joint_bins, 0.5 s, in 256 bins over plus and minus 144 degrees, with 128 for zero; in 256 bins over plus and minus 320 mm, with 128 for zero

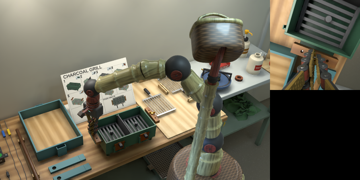R joints -40 11 24 86 0 59 117, 481 374 981, 0 0 -100, -97 -23 0, 2. Torso joints 126. Base. Camera -554 1023 2216, 59 -52 -62, -63 -77 5

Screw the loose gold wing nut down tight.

128 128 128 128 128 128 168 63 128 128 128 128
